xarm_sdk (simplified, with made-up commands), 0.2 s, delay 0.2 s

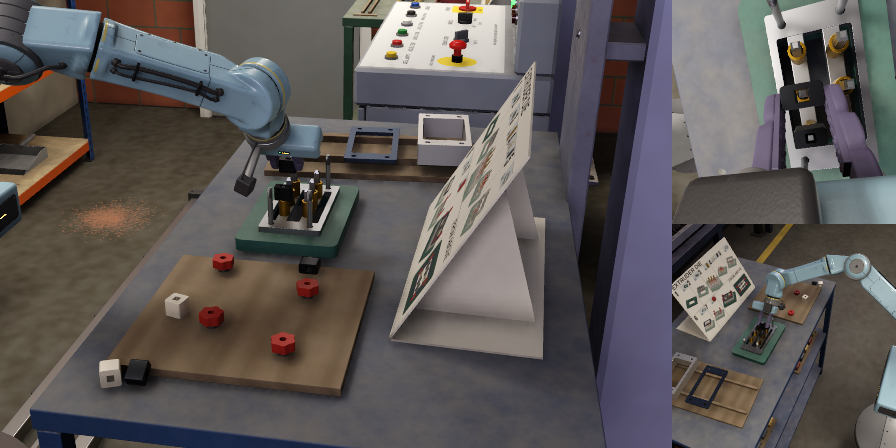R 707 102 110, 1 64 -77, 100 -1 0, 27. Base. Camera 1021 -1163 615, -16 89 -43, 98 17 0
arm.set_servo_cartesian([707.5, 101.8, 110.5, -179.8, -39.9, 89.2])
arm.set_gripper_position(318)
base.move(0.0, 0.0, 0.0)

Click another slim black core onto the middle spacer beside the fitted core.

arm.set_servo_cartesian([708.1, 102.4, 87.0, -180.4, -41.0, 90.1])
arm.set_gripper_position(0)
base.move(0.0, 0.1, 0.0)
